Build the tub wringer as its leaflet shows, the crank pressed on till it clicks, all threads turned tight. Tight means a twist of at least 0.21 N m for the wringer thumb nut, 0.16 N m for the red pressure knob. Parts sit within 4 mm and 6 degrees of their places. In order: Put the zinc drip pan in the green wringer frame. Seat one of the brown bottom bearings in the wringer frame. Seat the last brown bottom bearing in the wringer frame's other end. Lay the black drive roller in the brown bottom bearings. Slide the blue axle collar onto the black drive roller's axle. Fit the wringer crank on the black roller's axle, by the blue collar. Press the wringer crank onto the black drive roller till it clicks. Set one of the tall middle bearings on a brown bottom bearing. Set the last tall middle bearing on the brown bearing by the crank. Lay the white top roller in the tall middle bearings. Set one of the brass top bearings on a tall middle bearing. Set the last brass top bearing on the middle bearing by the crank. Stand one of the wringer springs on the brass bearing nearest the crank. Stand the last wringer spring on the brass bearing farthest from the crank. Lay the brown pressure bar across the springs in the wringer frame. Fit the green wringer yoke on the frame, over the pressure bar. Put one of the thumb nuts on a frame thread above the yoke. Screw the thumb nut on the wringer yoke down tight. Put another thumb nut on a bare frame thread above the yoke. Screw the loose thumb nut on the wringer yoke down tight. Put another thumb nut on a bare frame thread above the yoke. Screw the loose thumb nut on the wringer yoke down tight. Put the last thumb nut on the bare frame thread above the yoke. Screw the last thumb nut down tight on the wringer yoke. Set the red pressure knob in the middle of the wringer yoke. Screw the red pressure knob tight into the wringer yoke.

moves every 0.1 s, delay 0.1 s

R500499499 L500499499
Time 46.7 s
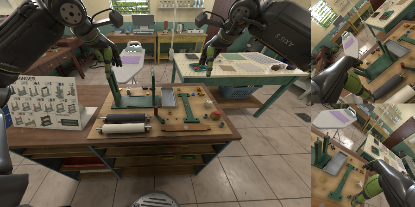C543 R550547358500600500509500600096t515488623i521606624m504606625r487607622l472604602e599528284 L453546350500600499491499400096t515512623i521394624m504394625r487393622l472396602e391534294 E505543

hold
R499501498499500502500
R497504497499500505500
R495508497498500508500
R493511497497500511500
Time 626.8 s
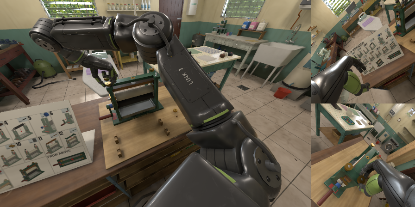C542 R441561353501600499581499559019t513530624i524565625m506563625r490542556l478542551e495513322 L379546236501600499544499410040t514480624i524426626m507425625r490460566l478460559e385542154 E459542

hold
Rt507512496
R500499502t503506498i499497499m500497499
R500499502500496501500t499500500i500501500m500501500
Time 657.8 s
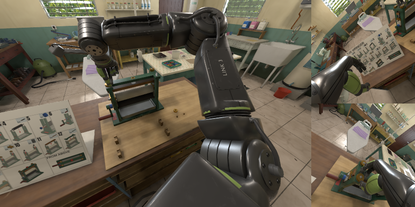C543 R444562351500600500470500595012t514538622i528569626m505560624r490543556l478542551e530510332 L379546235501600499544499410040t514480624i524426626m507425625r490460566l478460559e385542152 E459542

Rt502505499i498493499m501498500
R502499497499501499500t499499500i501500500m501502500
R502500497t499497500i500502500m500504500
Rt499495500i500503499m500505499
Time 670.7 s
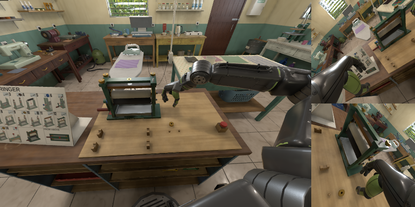C543 R516591348501600499430501571040t515519625i524574626m506575625r490540566l478539559e602536302 L391546279501600499506499400040t514480624i524426626m507425625r490460566l478460559e365542201 E482542

R513550485500479501500
R510541487500483501500
R508530490500488500500
R504516494500493500500
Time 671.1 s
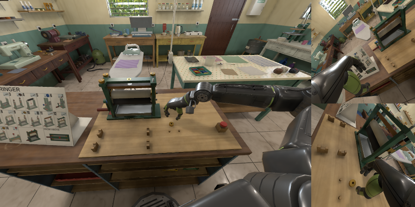C543 R521611342501600499413501550040t515519625i524574626m506575625r490540566l478539559e608546298 L391546279501600499506499400040t514480624i524426626m507425625r490460566l478460559e365542201 E482542

hold
hold
hold
hold
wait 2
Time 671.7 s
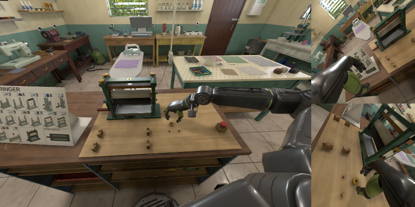C543 R521614341500600499411501546040t515519625i524574626m506575625r490540566l478539559e608548298 L391546279501600499506499400040t514480624i524426626m507425625r490460566l478460559e365542201 E482542

hold
R500505498e499497501
R499511498
R499515499
R500517499
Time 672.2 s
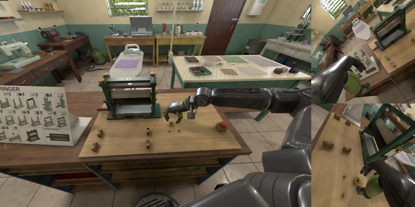C543 R521617341500600499411501546040t515519625i524574626m506575625r490540566l478539559e608547299 L391546279501600499506499400040t514480624i524426626m507425625r490460566l478460559e365542201 E482542

R500517498
R500513498
R500507499
hold
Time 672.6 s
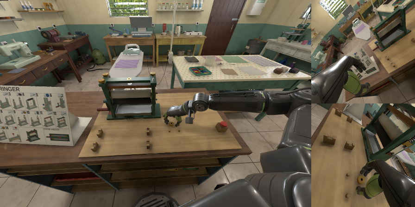C543 R521623341500600499411501546040t515519625i524574626m506575625r490540566l478539559e606549300 L391546279501600499506499400040t514480624i524426626m507425625r490460566l478460559e365542201 E482542

hold
Rt500507500i500493500m500494500
Rt500505500i500498500m500499500
Rt501517496i499492498m500493498r500500498l501500499
Rt500505500i500494500m500495500r500500501l501500500
